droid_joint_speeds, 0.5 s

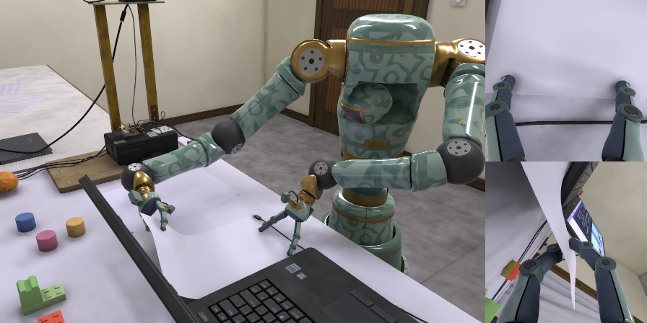R joints 17 43 24 53 112 -77 -129, 424 -428 69, 77 60 -20, -26 58 78, 0, tips 0 -3 98, 0 6 99. L joints 67 -5 -105 91 -163 58 -18, 333 -215 8, 48 -52 -70, -73 -68 0, 83, tips 0 50 97, 0 -49 97. Torso joints 312. Camera 1027 -155 500, -90 -17 -41, -18 98 0

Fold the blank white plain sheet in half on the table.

[-0.01, 0.09, -0.03, 0.13, -0.08, -0.21, -0.45, 1.00, 0.000, -0.002, 0.001, 0.000, 0.003, 0.002, 0.00, 0.00, 0.00, 0.00, 0.00, 0.00, 0.00, 0.12, 0.000, -0.002, 0.000, 0.000, 0.000, 0.000, 0.000]
